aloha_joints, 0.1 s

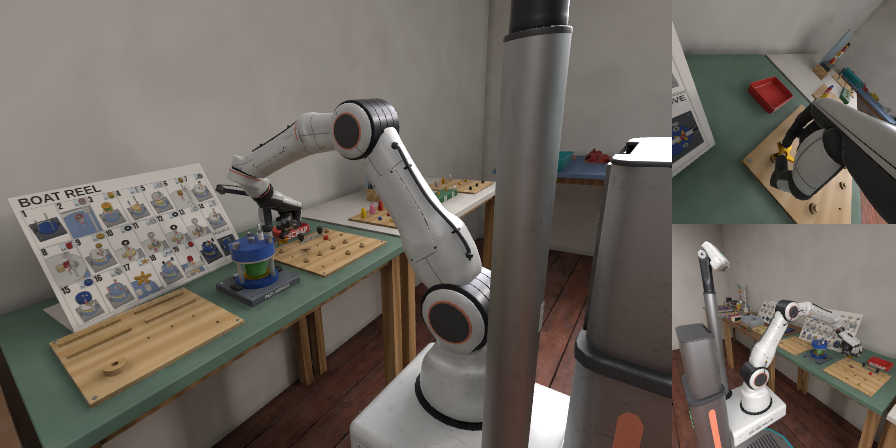R joints 1 27 82 -63 74 68, 724 -135 36, 2 -4 -100, 32 -95 4, 8, tips 25 44 155, 25 85 157, 9 62 91, -14 59 81, -31 59 73. Torso joints 365. Base. Camera -160 533 426, 66 -69 -30, -74 -67 -8
[0.009, 0.475, 1.436, -1.101, 1.293, 1.184, 0.06, 0.025, 0.044, 0.155, 0.025, 0.085, 0.157, 0.009, 0.062, 0.091, -0.014, 0.059, 0.081, -0.031, 0.059, 0.073, 0.365, 0.000, 0.000, 0.000]

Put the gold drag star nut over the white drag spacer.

[-0.001, 0.413, 1.418, -1.090, 1.342, 1.080, 0.00, 0.024, 0.050, 0.153, 0.026, 0.079, 0.154, 0.009, 0.063, 0.089, -0.015, 0.060, 0.080, -0.031, 0.059, 0.072, 0.365, 0.000, 0.000, 0.000]
